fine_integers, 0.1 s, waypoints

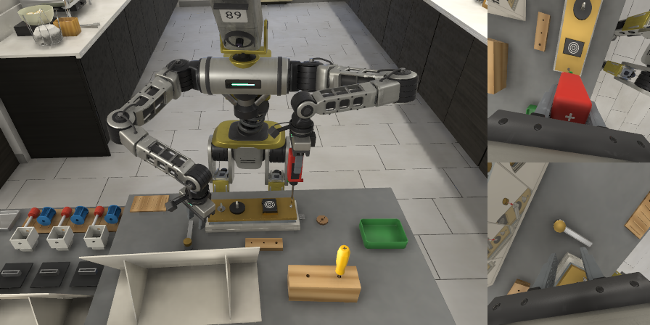R 430 -132 94, -13 -16 -98, -60 -77 21, 42. L 311 177 237, 0 -4 -100, -100 -9 0, 42. Base. Camera 1195 113 948, -78 -9 -62, -9 100 -3
42971,-13187,9411,27831,-9567,-1074,4154,31146,17745,23729,22983,-21028,454,4184,0,0,0

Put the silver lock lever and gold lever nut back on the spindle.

44636,-14464,7939,29974,-4723,-313,4154,31129,17734,23841,22955,-21002,553,125,28,-8,8
